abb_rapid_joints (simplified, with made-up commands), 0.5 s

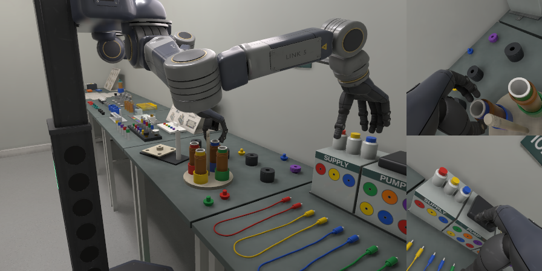R joints 91 80 -73 75 88 -68 -21, 451 -572 1063, 0 0 -100, 100 0 0, 96, tips 15 -12 123, 21 106 124, 4 106 125, -13 107 122, -28 104 102. L joints -9 91 -121 103 46 -76 120, 375 -80 919, 2 1 -100, -99 13 -2, 38, tips 14 -20 125, 24 -73 125, 6 -73 126, -10 -41 58, -22 -41 53. Torso joints 637. Base. Camera -179 -942 1245, 48 83 -29, 86 -51 -1
T_ROB_R: MoveAbsJ [91.2,79.9,-73.3,74.6,87.9,-68.1,-20.6], v10, fine, tool0;
T_ROB_R: g_MoveTo 96.0;
T_ROB_R: Set_thumb [15.0,-12.0,123.1];
T_ROB_R: Set_index [21.1,105.7,124.2];
T_ROB_R: Set_middle [4.0,106.3,125.3];
T_ROB_R: Set_ring [-12.5,106.7,121.6];
T_ROB_R: Set_little [-28.1,104.4,102.2];
T_ROB_L: MoveAbsJ [-9.0,91.3,-120.9,103.0,45.9,-76.0,120.3], v10, fine, tool0;
T_ROB_L: g_MoveTo 37.8;
T_ROB_L: Set_thumb [14.2,-20.2,124.5];
T_ROB_L: Set_index [24.1,-72.8,125.4];
T_ROB_L: Set_middle [6.3,-73.3,125.9];
T_ROB_L: Set_ring [-9.8,-41.5,58.4];
T_ROB_L: Set_little [-22.0,-40.6,53.5];
Set_torso [637.2];
Set_base [0.0,0.0,0.0];

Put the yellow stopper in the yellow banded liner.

T_ROB_R: MoveAbsJ [91.2,80.0,-73.2,74.7,87.9,-68.2,-20.5], v10, fine, tool0;
T_ROB_L: MoveAbsJ [-3.3,97.5,-117.2,105.1,51.0,-74.0,113.9], v100, fine, tool0;
T_ROB_L: g_MoveTo 31.8;
T_ROB_L: Set_thumb [14.8,-25.0,124.5];
T_ROB_L: Set_index [24.1,-68.8,125.4];
T_ROB_L: Set_middle [6.3,-68.9,125.0];
T_ROB_L: Set_ring [-9.7,-40.5,66.3];
T_ROB_L: Set_little [-21.0,-39.2,59.6];
